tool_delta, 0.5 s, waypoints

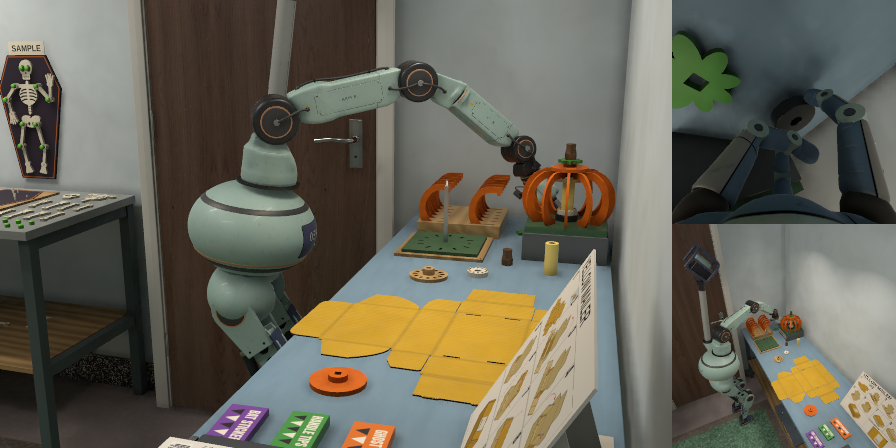R 611 505 2012, 47 88 1, 88 -47 0, 51, tips 0 28 102, 33 16 150, -34 15 150. Base. Camera 1307, 0 24 97, 100 1 0

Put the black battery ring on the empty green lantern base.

R514526401508516465485t500500500i485497497m515497497 B500500500
